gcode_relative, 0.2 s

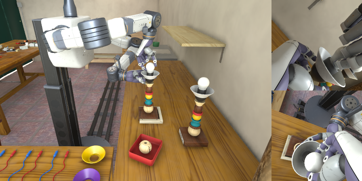R 524 -164 301, 49 -8 -87, -85 14 -50, 24, tips 14 19 124, 15 74 125, 6 44 69, -10 40 61, -21 40 55. L 521 -159 233, 71 -70 0, -70 -71 0, 40, tips 15 -9 124, 15 -85 125, 7 -43 74, -10 -40 66, -21 -39 59. Base. Camera 576 -1014 588, -13 89 -45, 99 15 1

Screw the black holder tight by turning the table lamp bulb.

T1 G91 G1 X0.0 Y0.6 Z-0.4 A-0.1 B0.1 C-24.5 S9.9
T1 M100 (middle) 0.0 0.0 -1.9
T1 M100 (ring) 0.0 0.0 -1.7
T1 M100 (little) -0.4 -0.5 -1.3
T2 G91 G1 X0.0 Y0.0 Z0.0 A0.0 B0.0 C0.0 S39.6
